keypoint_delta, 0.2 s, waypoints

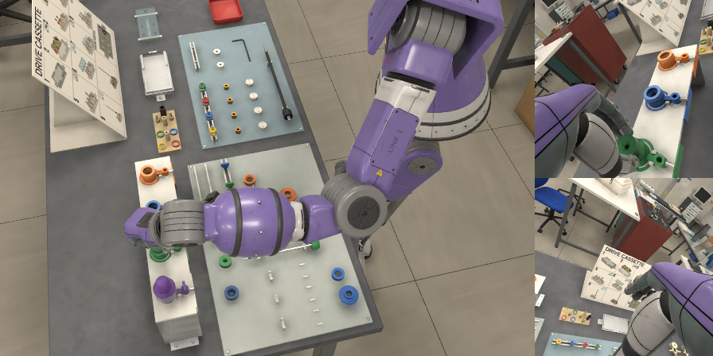R -59 661 953, 0 100 0, -99 0 11, 96, tips 15 -12 123, 21 106 124, 4 106 125, -13 107 122. L -212 978 526, 0 100 0, 85 0 -52, 23, tips 15 -27 125, 24 -65 125, 7 -66 126, -11 -42 57. Base. Camera 1141, 0 82 57, 100 0 0

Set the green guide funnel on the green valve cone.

R500500500 L499502502487500508513500492t500492499i500503499m500505498r500500500 B500500500
